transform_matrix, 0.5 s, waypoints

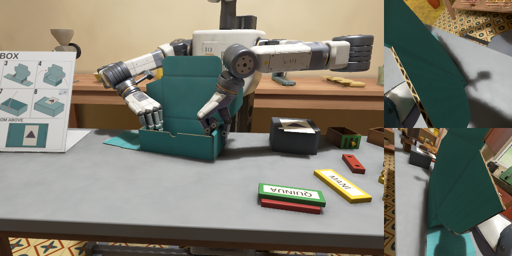R 543 -14 30, -12 24 -96, 31 93 19, 0, tips 11 41 123, 17 50 125, 6 45 63, -10 43 56, -22 42 50. L 520 181 36, -4 28 -96, -13 95 28, 0, tips 16 -35 123, 17 -53 122, 6 -46 63, -10 -43 56, -22 -42 51. Base. Camera 1151 444 287, -83 -46 -31, -49 87 1
right matrix: -0.944 0.308 -0.117 0.543 0.275 0.932 0.238 -0.014 0.182 0.193 -0.964 0.030; gripper: 0.000; thumb: 0.011 0.041 0.123; index: 0.017 0.050 0.125; middle: 0.006 0.045 0.063; ring: -0.010 0.043 0.056; little: -0.022 0.042 0.050
left matrix: -0.991 -0.125 -0.043 0.520 -0.132 0.952 0.275 0.181 0.006 0.278 -0.960 0.036; gripper: 0.000; thumb: 0.016 -0.035 0.123; index: 0.017 -0.053 0.122; middle: 0.006 -0.046 0.063; ring: -0.010 -0.043 0.056; little: -0.022 -0.042 0.051
base: 0.000 0.000 0.000

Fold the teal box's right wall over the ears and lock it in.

right matrix: -0.942 0.306 -0.137 0.541 0.269 0.934 0.235 -0.012 0.200 0.185 -0.962 0.023; thumb: 0.027 0.068 0.109; index: 0.022 0.027 0.114; little: -0.022 0.042 0.051
left matrix: -0.991 -0.132 0.000 0.521 -0.132 0.991 -0.018 0.185 0.003 -0.017 -1.000 0.033; thumb: 0.021 -0.070 0.104; index: 0.022 -0.029 0.108; middle: 0.006 -0.046 0.064; ring: -0.011 -0.043 0.055; little: -0.021 -0.041 0.051
